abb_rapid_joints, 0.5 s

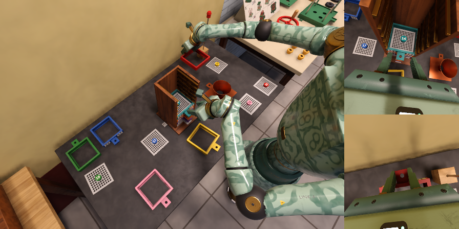R joints 67 43 -57 61 66 -81 74, 659 -463 121, 41 -28 -87, -57 -82 0, 31. L joints 74 20 -74 101 67 -84 67, 553 -27 202, 52 -37 -77, -58 -81 0, 50. Torso joints 316. Base. Camera 564 385 895, 10 -46 -88, -98 -19 -1
T_ROB_R: MoveAbsJ [66.7,43.3,-57.0,61.4,65.7,-80.7,74.3], vmax, fine, tool0;
T_ROB_R: g_MoveTo 30.9;
T_ROB_L: MoveAbsJ [73.7,19.6,-74.1,101.1,66.6,-84.1,66.8], vmax, fine, tool0;
T_ROB_L: g_MoveTo 49.6;
Set_torso [316.4];
Set_base [0.0,0.0,0.0];

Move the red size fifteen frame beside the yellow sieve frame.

T_ROB_R: MoveAbsJ [61.2,36.2,-45.4,53.0,57.5,-80.1,67.2], vmax, fine, tool0;
T_ROB_R: g_MoveTo 16.3;
T_ROB_L: MoveAbsJ [67.5,17.9,-70.7,96.8,64.1,-82.8,61.5], vmax, fine, tool0;
Set_torso [368.4];
Set_base [0.1,0.0,0.0];
